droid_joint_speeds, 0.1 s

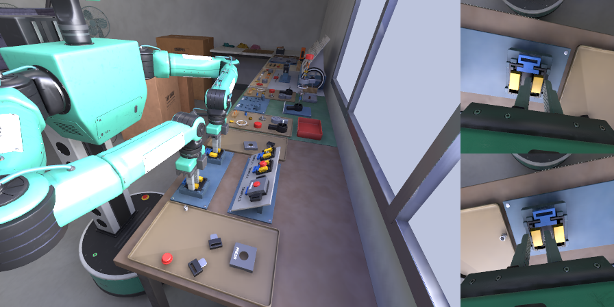R joints 85 37 -94 119 -97 86 -98, 470 -111 53, -1 0 -100, -1 100 0, 24. L joints 84 38 -93 119 83 -87 -97, 467 116 52, -1 0 -100, -1 100 0, 21. Torso joints 564. Base. Camera 720 -558 521, -23 79 -57, 96 29 3

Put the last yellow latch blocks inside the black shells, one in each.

[0.01, 0.02, 0.01, 0.01, 0.02, 0.01, -0.01, 0.73, 0.00, -0.01, 0.00, 0.01, 0.00, 0.00, 0.02, 0.73, 0.000, 0.000, 0.000, 0.00]
